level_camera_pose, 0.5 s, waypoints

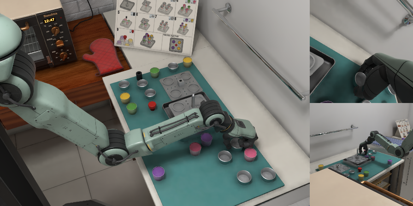R 251 1036 764, 0 100 0, 97 0 23, 42, tips 20 25 149, 31 86 150, 8 87 150, -13 49 79. Camera 1866, -4 72 69, 100 6 0
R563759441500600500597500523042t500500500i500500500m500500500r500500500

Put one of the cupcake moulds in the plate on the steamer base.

R562755443500600500597500525025t502519496i499491499m500491497r500500495
